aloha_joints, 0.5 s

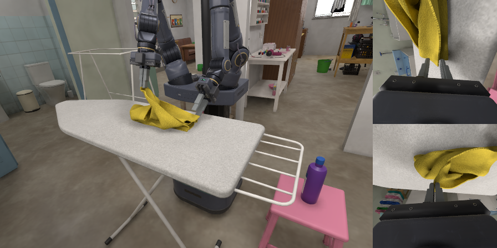R joints -42 37 -13 90 -26 48 35, 518 0 1032, 34 0 -94, -17 98 -6, 3. L joints -34 36 -45 141 164 43 -82, 453 200 930, 78 -9 -62, -61 8 -79, 26. Torso joints 529. Camera 1046 554 1228, -73 -51 -46, -54 84 -7
[-0.589, 0.629, -0.779, 2.462, 2.855, 0.756, -1.423, 0.24, -0.728, 0.648, -0.225, 1.578, -0.458, 0.846, 0.610, 0.02, 0.529]

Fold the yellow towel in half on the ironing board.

[-0.594, 0.692, -0.785, 2.404, 2.843, 0.752, -1.364, 0.24, -0.728, 0.648, -0.225, 1.579, -0.458, 0.845, 0.611, 0.00, 0.529]
